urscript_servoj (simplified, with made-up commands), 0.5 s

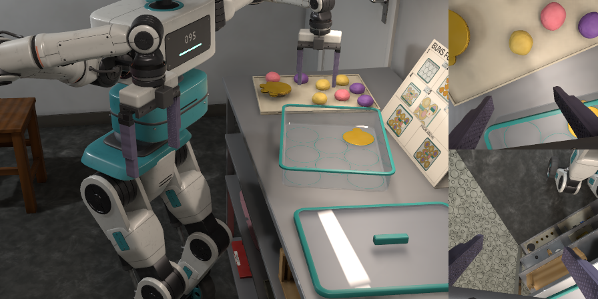R joints 2 110 20 116 -62 100 -148, 324 -391 270, 0 0 -100, 0 100 0, 128. L joints 97 98 -92 120 91 -94 -49, 315 460 121, 1 0 -100, 94 33 1, 97. Torso joints 335. Base. Camera 1018 -1239 901, -46 74 -49, 85 53 0
right: servoj([0.0375, 1.9116, 0.3420, 2.0289, -1.0896, 1.7385, -2.5880])
right: rq_move(0)
left: servoj([1.6907, 1.7129, -1.6090, 2.0858, 1.5909, -1.6371, -0.8577])
left: rq_move(61)
set_torso([0.335])
set_base([0.000, 0.000, 0.0000])

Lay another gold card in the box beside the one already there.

right: servoj([0.0366, 1.9138, 0.3431, 2.0288, -1.0894, 1.7379, -2.5879])
left: servoj([1.7527, 2.2232, -1.6280, 2.2194, 1.5395, -1.7064, -0.7212])
set_base([0.000, 0.000, -0.0002])
